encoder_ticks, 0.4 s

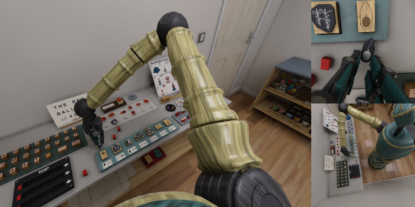R joints 118 29 43 115 103 52 -84, 654 -98 54, 0 0 -100, 43 90 0, 19. Torso joints 629. Base. Head -40 40. Camera 115 -55 683, 59 -49 -64, -64 -77 0
3395,2376,2542,3352,3220,2642,1097,19,629,0,0,2048,1594,2505

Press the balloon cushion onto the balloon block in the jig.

3399,2379,2550,3415,3178,2638,992,13,629,0,0,2048,1594,2505
